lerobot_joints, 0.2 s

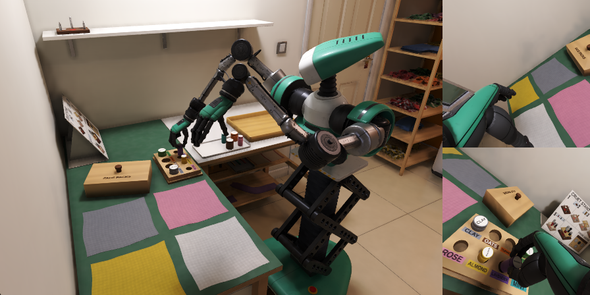R joints -21 142 -26 104 69 6 76, 481 -491 101, 0 1 -100, 99 -16 0, 18, tips 15 29 124, 24 60 125, 6 64 125, -10 43 56, -22 41 51. L joints 98 10 -54 81 48 -107 52, 566 -4 375, 0 1 -100, -100 0 0, 96, tips 15 12 123, 21 -106 124, 4 -106 125, -13 -107 122, -28 -104 102. Torso joints 244. Base. Camera 992 795 815, -45 -76 -47, -86 50 0
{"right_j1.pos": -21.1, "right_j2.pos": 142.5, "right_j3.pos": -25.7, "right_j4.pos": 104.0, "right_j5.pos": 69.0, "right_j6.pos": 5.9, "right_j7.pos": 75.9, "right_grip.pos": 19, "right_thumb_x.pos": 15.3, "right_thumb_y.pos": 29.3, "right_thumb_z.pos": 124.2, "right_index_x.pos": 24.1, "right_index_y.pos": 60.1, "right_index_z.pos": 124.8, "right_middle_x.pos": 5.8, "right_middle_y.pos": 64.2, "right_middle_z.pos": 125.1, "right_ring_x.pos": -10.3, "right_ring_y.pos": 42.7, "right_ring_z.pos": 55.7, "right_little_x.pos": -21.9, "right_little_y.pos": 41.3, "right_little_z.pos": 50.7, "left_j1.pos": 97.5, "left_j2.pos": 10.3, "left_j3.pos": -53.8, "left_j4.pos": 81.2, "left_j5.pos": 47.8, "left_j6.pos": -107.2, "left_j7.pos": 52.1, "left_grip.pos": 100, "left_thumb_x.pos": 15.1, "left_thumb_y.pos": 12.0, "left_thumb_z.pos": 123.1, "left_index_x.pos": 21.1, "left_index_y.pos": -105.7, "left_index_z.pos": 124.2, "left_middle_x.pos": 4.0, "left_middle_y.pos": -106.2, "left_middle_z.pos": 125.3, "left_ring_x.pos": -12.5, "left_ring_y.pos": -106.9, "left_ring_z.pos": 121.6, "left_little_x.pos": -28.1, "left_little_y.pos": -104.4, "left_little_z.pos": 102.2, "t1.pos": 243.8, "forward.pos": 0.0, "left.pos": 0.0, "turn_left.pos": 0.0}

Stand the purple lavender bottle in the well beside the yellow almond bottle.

{"right_j1.pos": -21.0, "right_j2.pos": 139.2, "right_j3.pos": -24.0, "right_j4.pos": 103.6, "right_j5.pos": 68.5, "right_j6.pos": 3.2, "right_j7.pos": 73.9, "right_grip.pos": 3, "right_thumb_x.pos": 16.3, "right_thumb_y.pos": 43.3, "right_thumb_z.pos": 121.2, "right_index_x.pos": 22.1, "right_index_y.pos": 56.1, "right_index_z.pos": 123.8, "right_middle_x.pos": 5.8, "right_middle_y.pos": 56.2, "right_middle_z.pos": 122.1, "right_ring_x.pos": -10.7, "right_ring_y.pos": 42.1, "right_ring_z.pos": 56.2, "right_little_x.pos": -21.1, "right_little_y.pos": 40.5, "right_little_z.pos": 51.3, "left_j1.pos": 97.5, "left_j2.pos": 10.3, "left_j3.pos": -53.8, "left_j4.pos": 81.2, "left_j5.pos": 47.8, "left_j6.pos": -107.2, "left_j7.pos": 52.1, "left_grip.pos": 100, "left_thumb_x.pos": 15.1, "left_thumb_y.pos": 12.0, "left_thumb_z.pos": 123.1, "left_index_x.pos": 21.1, "left_index_y.pos": -105.7, "left_index_z.pos": 124.2, "left_middle_x.pos": 4.0, "left_middle_y.pos": -106.2, "left_middle_z.pos": 125.3, "left_ring_x.pos": -12.5, "left_ring_y.pos": -106.9, "left_ring_z.pos": 121.6, "left_little_x.pos": -28.1, "left_little_y.pos": -104.4, "left_little_z.pos": 102.2, "t1.pos": 243.8, "forward.pos": 0.0, "left.pos": -0.1, "turn_left.pos": 0.0}
